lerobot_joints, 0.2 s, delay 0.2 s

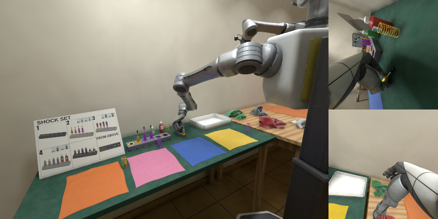R joints 106 40 -65 98 -104 95 -101, 561 31 498, 0 0 -100, 100 0 0, 104, tips 9 -10 133, 25 112 135, 7 113 135, -11 113 131. L joints 60 51 -97 70 94 -101 132, 496 463 16, -58 -25 -78, 40 -92 0, 4, tips 16 -35 134, 17 -62 135, 7 -48 69, -11 -45 62. Torso joints 794. Base. Camera -537 626 482, 97 -4 -25, -6 -100 -6
{"right_j1.pos": 106.0, "right_j2.pos": 40.5, "right_j3.pos": -65.4, "right_j4.pos": 98.4, "right_j5.pos": -103.8, "right_j6.pos": 94.6, "right_j7.pos": -100.8, "right_grip.pos": 100, "right_thumb_x.pos": 8.8, "right_thumb_y.pos": -9.9, "right_thumb_z.pos": 133.1, "right_index_x.pos": 24.9, "right_index_y.pos": 112.2, "right_index_z.pos": 134.9, "right_middle_x.pos": 6.5, "right_middle_y.pos": 112.7, "right_middle_z.pos": 135.3, "right_ring_x.pos": -11.4, "right_ring_y.pos": 113.1, "right_ring_z.pos": 131.4, "left_j1.pos": 60.3, "left_j2.pos": 50.7, "left_j3.pos": -96.6, "left_j4.pos": 70.2, "left_j5.pos": 94.0, "left_j6.pos": -101.3, "left_j7.pos": 131.9, "left_grip.pos": 4, "left_thumb_x.pos": 15.9, "left_thumb_y.pos": -34.6, "left_thumb_z.pos": 133.9, "left_index_x.pos": 17.1, "left_index_y.pos": -62.2, "left_index_z.pos": 135.0, "left_middle_x.pos": 7.1, "left_middle_y.pos": -47.7, "left_middle_z.pos": 69.2, "left_ring_x.pos": -10.7, "left_ring_y.pos": -44.7, "left_ring_z.pos": 61.5, "t1.pos": 793.7, "forward.pos": 0.0, "left.pos": 0.0, "turn_left.pos": 0.0}

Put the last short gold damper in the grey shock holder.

{"right_j1.pos": 106.0, "right_j2.pos": 40.5, "right_j3.pos": -65.4, "right_j4.pos": 98.4, "right_j5.pos": -103.8, "right_j6.pos": 94.6, "right_j7.pos": -100.8, "right_grip.pos": 100, "right_thumb_x.pos": 8.8, "right_thumb_y.pos": -9.9, "right_thumb_z.pos": 133.1, "right_index_x.pos": 24.9, "right_index_y.pos": 112.2, "right_index_z.pos": 134.9, "right_middle_x.pos": 6.5, "right_middle_y.pos": 112.7, "right_middle_z.pos": 135.4, "right_ring_x.pos": -11.4, "right_ring_y.pos": 113.0, "right_ring_z.pos": 131.4, "left_j1.pos": 60.7, "left_j2.pos": 51.4, "left_j3.pos": -96.4, "left_j4.pos": 71.2, "left_j5.pos": 94.2, "left_j6.pos": -101.7, "left_j7.pos": 132.3, "left_grip.pos": 0, "left_thumb_x.pos": 17.6, "left_thumb_y.pos": -54.8, "left_thumb_z.pos": 126.2, "left_index_x.pos": 20.2, "left_index_y.pos": -43.4, "left_index_z.pos": 127.3, "left_middle_x.pos": 7.1, "left_middle_y.pos": -48.4, "left_middle_z.pos": 68.0, "left_ring_x.pos": -10.7, "left_ring_y.pos": -46.7, "left_ring_z.pos": 60.5, "t1.pos": 793.7, "forward.pos": 0.0, "left.pos": 0.0, "turn_left.pos": 0.0}
